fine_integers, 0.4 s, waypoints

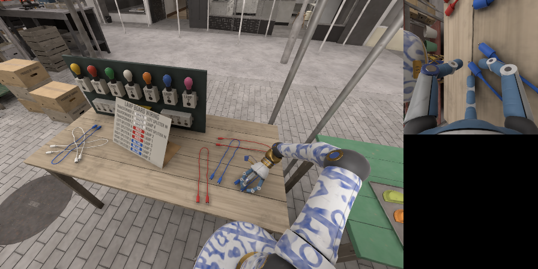R 422 47 25, -59 51 -63, 48 -41 -78, 35, tips 0 -26 146, 22 13 147, -22 13 147. Base. Head 14 46. Camera 18 171 775, 68 17 -72, 25 -97 0
42206,4714,2512,-20858,-9580,4557,3503,0,-2558,14627,2194,1273,14660,-2208,1294,14670,0,0,0,2506,7990

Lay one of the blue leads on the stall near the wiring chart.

42187,4694,935,-20869,-9598,4548,3195,0,-2358,14627,1973,1116,14661,-1998,1098,14677,-3,0,1,2501,7989
